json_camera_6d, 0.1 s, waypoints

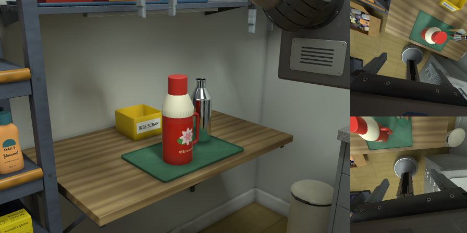R 280 -288 1224, 0 95 32, 65 -24 72, 110. L -49 -288 1035, 0 95 32, 65 -24 72, 110. Base. Camera 588, 0 -95 -32
{"right": {"position": [0.280, -0.288, 1.224], "rotation": [-0.758, -0.208, 0.618, 0.652, -0.241, 0.719], "gripper": 0.110}, "left": {"position": [-0.049, -0.288, 1.035], "rotation": [-0.759, -0.208, 0.617, 0.652, -0.242, 0.719], "gripper": 0.110}, "base": [0.000, 0.000, 0.000]}

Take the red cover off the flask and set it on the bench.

{"right": {"position": [0.282, -0.288, 1.222], "rotation": [-0.758, -0.210, 0.617, 0.652, -0.240, 0.719], "gripper": 0.110}, "left": {"position": [-0.050, -0.288, 1.037], "rotation": [-0.759, -0.210, 0.617, 0.652, -0.241, 0.719], "gripper": 0.110}, "base": [0.023, 0.000, -0.009]}
